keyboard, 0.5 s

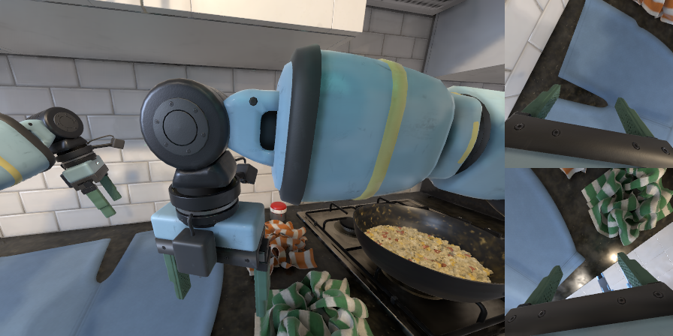R -41 213 184, 4 100 5, 97 -3 -23, 95. L -365 213 442, 29 94 16, 47 0 -88, 95. Base. Head 0 15. Camera 1285, 0 26 97, 100 0 0

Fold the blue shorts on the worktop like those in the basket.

R> a34 f11 s19 i3 e15 l2 x15 L> x15
